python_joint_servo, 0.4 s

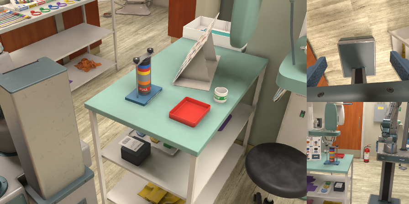R joints -8 14 -16 115 5 52 -10, 480 -41 305, 0 0 -100, 0 -100 0, 110. Torso joints 604. Base. Camera -723 242 820, 55 -61 -57, -74 -67 0
arm.servo_j([-0.144, 0.238, -0.276, 2.009, 0.081, 0.906, -0.175])
arm.gripper.move(0.110)
torso.move(0.604)
base.move(0.000, 0.000, 0.000)

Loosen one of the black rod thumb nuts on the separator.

arm.servo_j([-0.144, 0.239, -0.276, 2.008, 0.082, 0.905, -0.175])
base.move(0.006, 0.000, -0.065)
